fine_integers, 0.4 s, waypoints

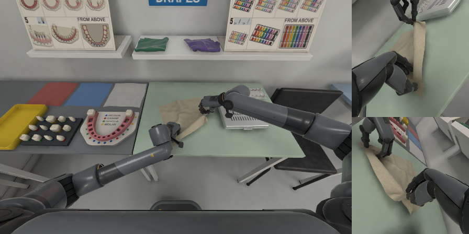R 597 -167 862, 17 -1 -99, 43 90 7, 0, tips 17 43 121, 24 57 124, 6 55 123, -14 43 57. L 475 7 796, 2 -3 -100, -94 35 -3, 34, tips 17 -21 123, 26 -71 125, 6 -72 124, -13 -40 66. Base. Head 0 52. Camera 125 0 1421, 62 0 -79, 0 -100 0
59656,-16663,86216,6692,28995,455,0,1709,4337,12088,2438,5662,12382,560,5470,12274,-1358,4307,5651,47466,651,79621,-17920,25784,-512,3413,1739,-2101,12277,2574,-7134,12470,560,-7194,12436,-1313,-4050,6639,0,0,0,10,9088

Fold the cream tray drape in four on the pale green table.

59692,-16652,86193,6693,29000,448,0,1827,5311,11689,2341,4987,12163,560,5028,12063,-1349,4316,5653,47107,882,79101,-17963,25871,-236,6221,1675,160,12240,2672,-7709,12469,560,-7769,12435,-1322,-4049,6651,-14,0,1,12,9088
